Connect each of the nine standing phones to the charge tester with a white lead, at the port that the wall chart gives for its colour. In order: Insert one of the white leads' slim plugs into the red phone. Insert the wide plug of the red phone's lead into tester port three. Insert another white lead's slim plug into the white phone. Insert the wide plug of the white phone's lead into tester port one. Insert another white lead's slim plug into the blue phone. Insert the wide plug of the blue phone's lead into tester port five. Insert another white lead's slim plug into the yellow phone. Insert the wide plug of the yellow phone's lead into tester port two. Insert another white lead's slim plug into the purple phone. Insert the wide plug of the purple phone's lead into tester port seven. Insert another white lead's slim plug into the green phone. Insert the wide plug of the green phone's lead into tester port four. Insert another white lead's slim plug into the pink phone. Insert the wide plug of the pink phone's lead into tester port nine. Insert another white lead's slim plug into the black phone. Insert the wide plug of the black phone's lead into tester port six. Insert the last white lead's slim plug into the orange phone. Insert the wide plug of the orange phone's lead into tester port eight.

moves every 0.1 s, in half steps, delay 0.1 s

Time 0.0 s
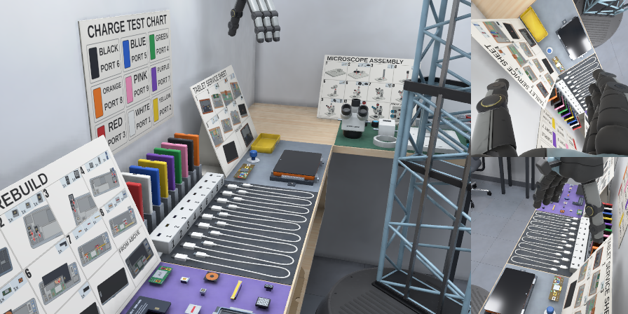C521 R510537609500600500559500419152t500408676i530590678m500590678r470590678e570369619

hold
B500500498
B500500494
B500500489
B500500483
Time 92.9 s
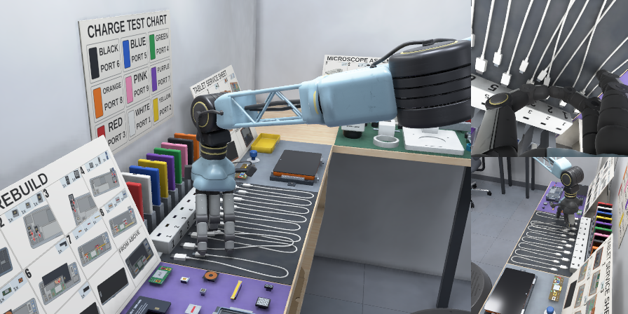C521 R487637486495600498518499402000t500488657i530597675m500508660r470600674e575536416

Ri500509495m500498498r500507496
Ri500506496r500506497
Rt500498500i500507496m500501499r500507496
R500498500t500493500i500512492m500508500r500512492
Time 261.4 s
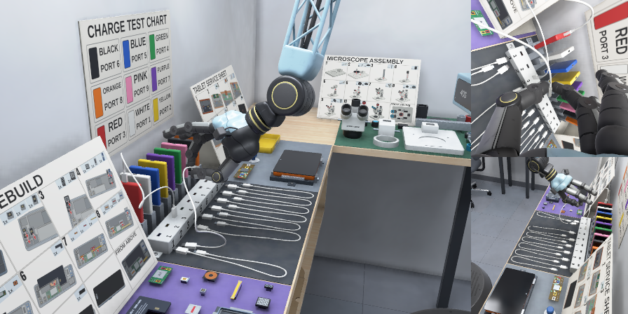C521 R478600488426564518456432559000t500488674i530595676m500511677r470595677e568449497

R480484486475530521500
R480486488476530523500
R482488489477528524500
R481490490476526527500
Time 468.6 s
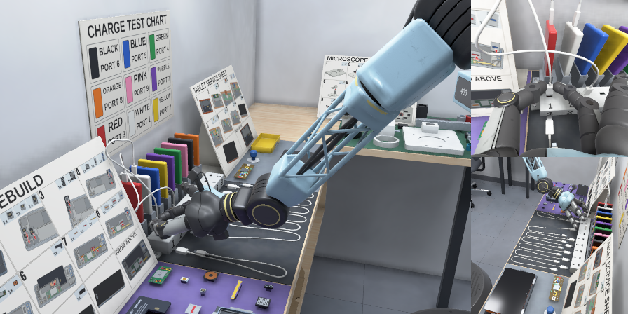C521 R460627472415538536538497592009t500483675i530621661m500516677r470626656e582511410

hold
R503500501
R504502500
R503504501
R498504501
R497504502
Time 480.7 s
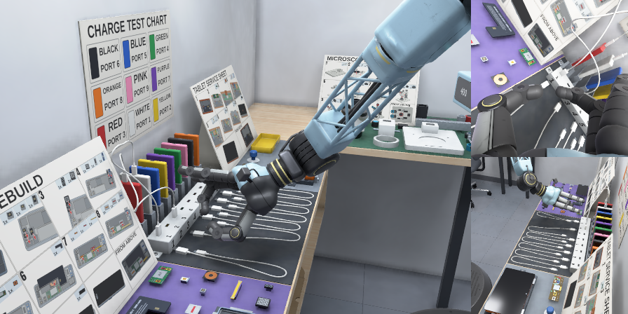C521 R485623466418557491456448573021t500477658i530622659m500521660r470625657e584495411

R499502503516466488500e479490523
R499502503516466488500
R501504502516468488500e486498515
R499502503516468488500
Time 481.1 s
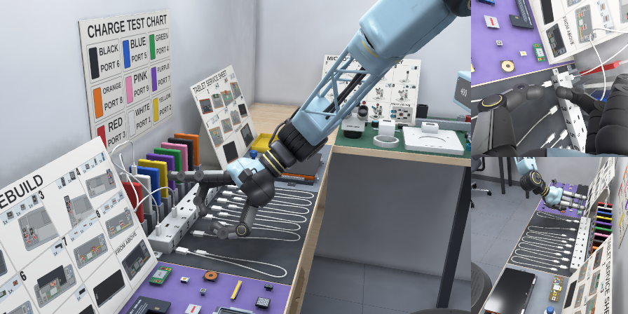C521 R486624466427565479435444552021t500477658i530622659m500521660r470625657e580493416

R498504501517466490500
R498504504516466491500e485506513
R498506504516466491500
R497504502516466491500
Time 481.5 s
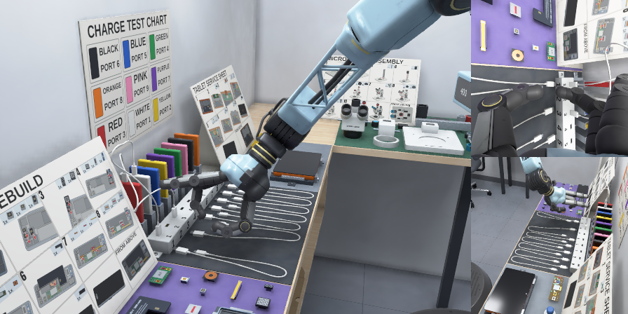C521 R486625466438573472422444526021t500477658i530622659m500521660r470625657e577494418

R497506502517466490500e489512509
R497506502517466493500
R497508499517466493500
R497506502517466493500e492520502
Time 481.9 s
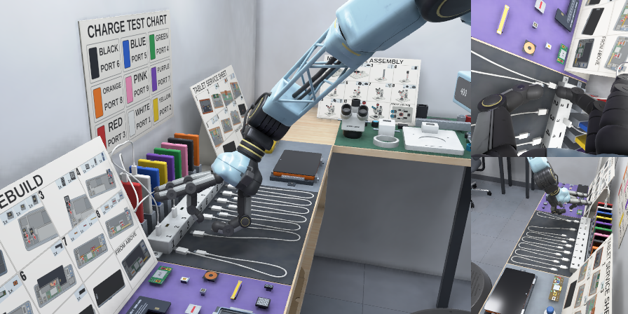C521 R486626466451580467415447498021t500477658i530622659m500521660r470625657e575497420

R497506502517466493500
R497508499517466493500
R497508502517466493500
R497508502518466495500e499528494
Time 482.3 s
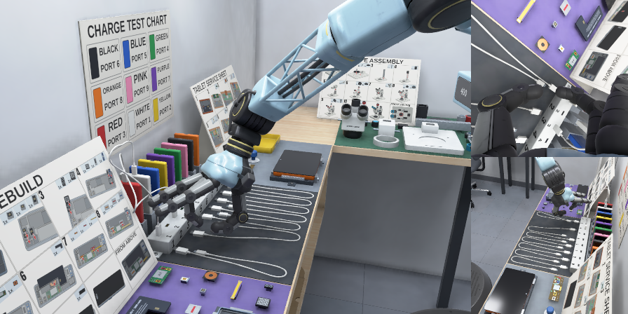C521 R485628466463587467417453470021t500477658i530622659m500521660r470625657e574501420

R496510500518466495500e501532490
R496510498518466495500e499530494
R496508500516466496500e498524497
R498510501516466496500e498526497
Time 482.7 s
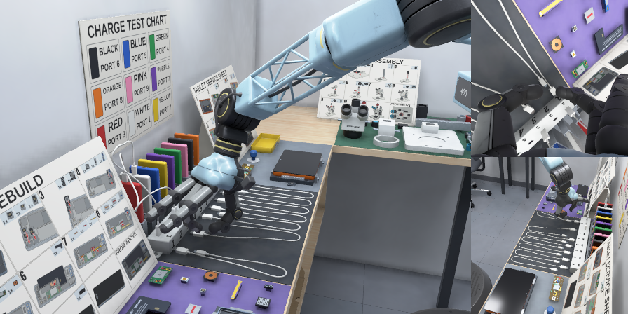C521 R485630467475592471427462443021t500477658i530622659m500521660r470625657e573507419

R496510500516466496500e500526496
R497512499518466495500e502532492
R497512499518466495500
R496512498516466496500
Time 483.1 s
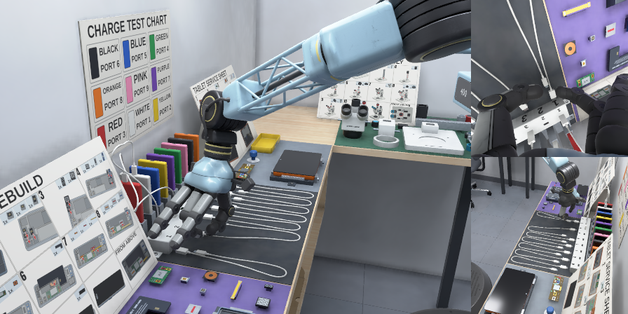C521 R484633467486596477443473422021t500477658i530622659m500521660r470625657e573513418

R497514499516466496500
R496514500516466496500
R497514499516464496500
R499510498512472498500
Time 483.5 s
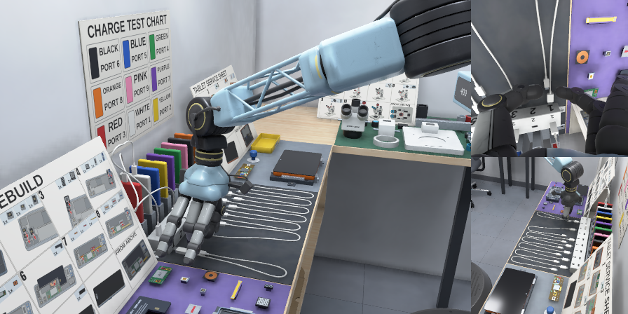C521 R484636467494599487465485408021t500477658i530622659m500521660r470625657e574518416

R500504500
R500500500503498501500
hold
hold
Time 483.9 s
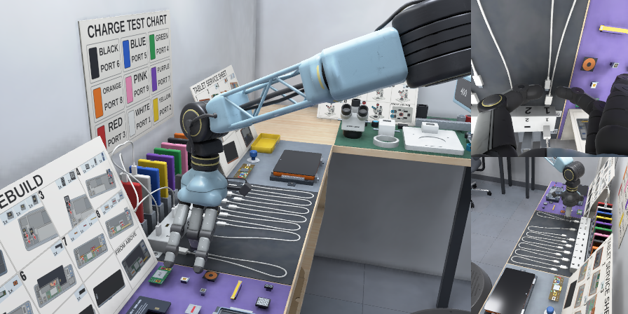C521 R484637467496600492477491403021t500477658i530622659m500521660r470625657e575521415

hold
R499514503500496500500
R499528503500492500500
R498530501e497526502
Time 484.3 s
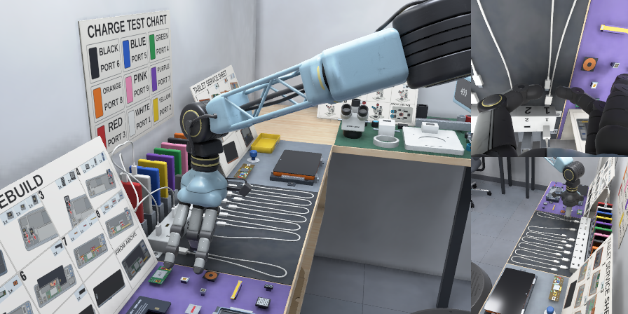C521 R483638467496600492478491403021t500477658i530622659m500521660r470625657e575522415

R500522500
R502518499
R500512500
R500506500
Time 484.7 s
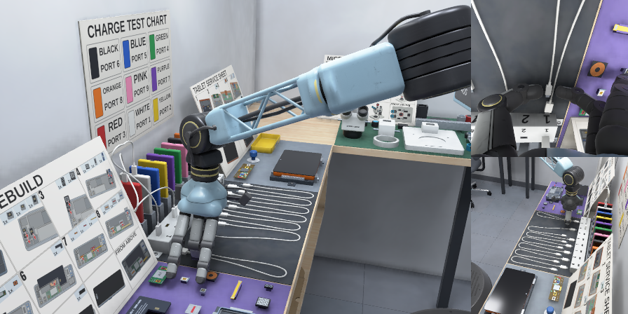C521 R483644467497600492480492402021t500477658i530622659m500521660r470625657e574526416

R500504500
hold
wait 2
Rt500503501i500503497m500496500
Rt500504501m500495500
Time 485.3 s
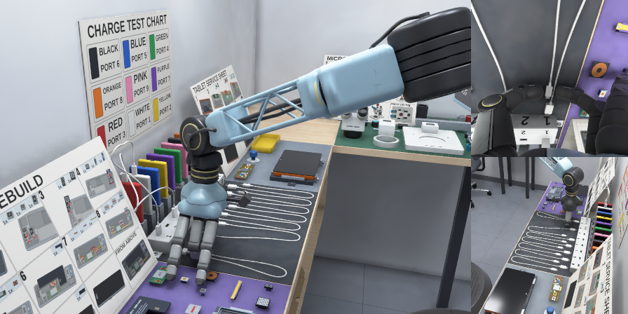C521 R483644467496600492480492402020t500477657i530622659m500521660r470625657e574526416

Rm500495500
Rt500504500i500503497m500495500
Rm500495500
Rt500503500m500495500
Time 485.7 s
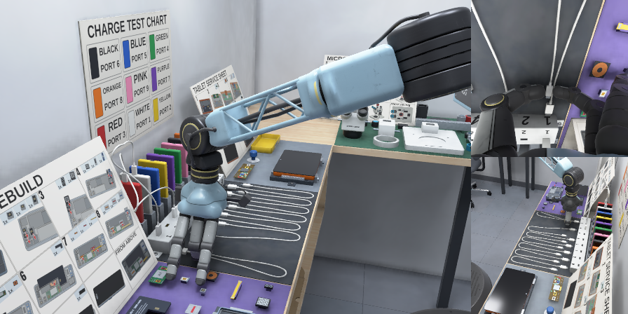C521 R483644467496600492480492402011t500481658i530621660m500515660r470625657e574526416

Rt500504500m500494499
Rt500501500
Rm500497498r500499501
Rt500503499i500501499m500494497r500496504
Rt500504498i500497503m500492496r500493506
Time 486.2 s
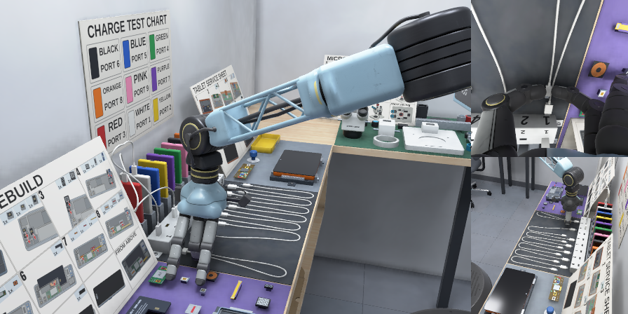C521 R483644467496600492480492402008t500482658i530621660m500513661r470625657e574526416

Rt500505498i500494505m500491496r500493506
Ri500492506r500492506
Rt500503499m500494497r500492506
Ri500498502r500492505
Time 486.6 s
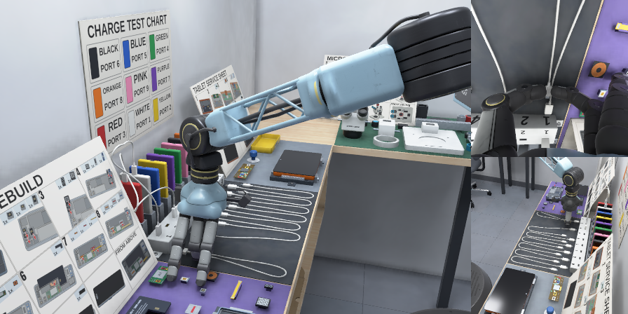C521 R483644467496600492480492402006t500483658i530615665m500512660r470617663e574526416

Ri500499500r500494504
Ri500501499
Ri500502498r500497502
Rr500498501
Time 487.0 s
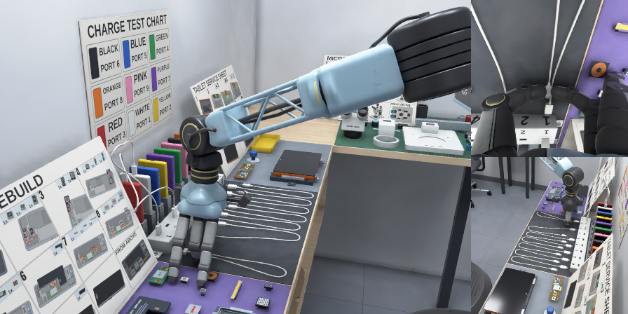C521 R483644467496600492480491402006t500483658i530609669m500512660r470609669e574526416

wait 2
R501502502
R501500502
R501494502
R501488502
R500484500
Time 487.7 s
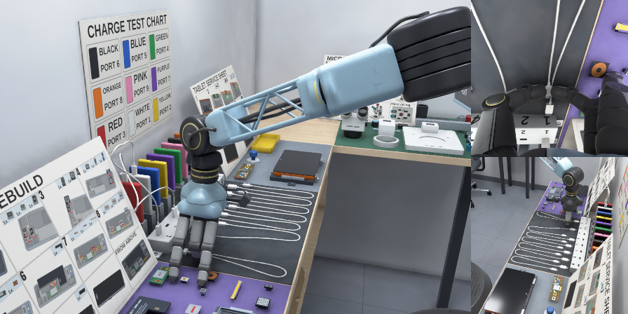C521 R483644467496600492480491402006t500483658i530609669m500512660r470607670e574526416

R500482500t500504498i500505496m500493497r500499501
R500480500t500504498i500504497m500493497r500496502
R500478500t500505498i500502498r500494503
R500476500i500501499m500492496r500493504
